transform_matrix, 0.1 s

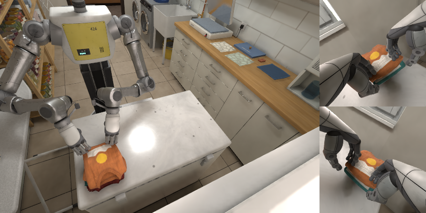R 624 -152 105, -4 17 -98, 98 18 -1, 31, tips 15 27 134, 25 74 135, 6 74 135, -11 74 131. L 627 -38 107, -3 -17 -99, -99 17 1, 30, tips 15 -28 134, 25 -74 135, 6 -74 135, -11 -74 132. Base. Camera 1081 -19 829, -58 33 -74, 41 91 9
right matrix: -0.176 0.984 -0.036 0.624 0.969 0.179 0.169 -0.152 0.173 -0.005 -0.985 0.105; gripper: 0.031; thumb: 0.015 0.027 0.134; index: 0.025 0.074 0.135; middle: 0.006 0.074 0.135; ring: -0.011 0.074 0.131
left matrix: -0.167 -0.985 -0.034 0.627 -0.971 0.170 -0.169 -0.038 0.172 0.005 -0.985 0.107; gripper: 0.030; thumb: 0.015 -0.028 0.134; index: 0.025 -0.074 0.135; middle: 0.006 -0.074 0.135; ring: -0.011 -0.074 0.132
base: 0.000 0.000 0.000

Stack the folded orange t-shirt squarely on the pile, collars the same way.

right matrix: -0.162 0.981 -0.110 0.616 0.969 0.179 0.169 -0.153 0.185 -0.079 -0.980 0.107; index: 0.025 0.075 0.135; middle: 0.007 0.075 0.135
left matrix: -0.154 -0.982 -0.108 0.620 -0.970 0.171 -0.171 -0.038 0.186 0.078 -0.979 0.107; thumb: 0.015 -0.027 0.134
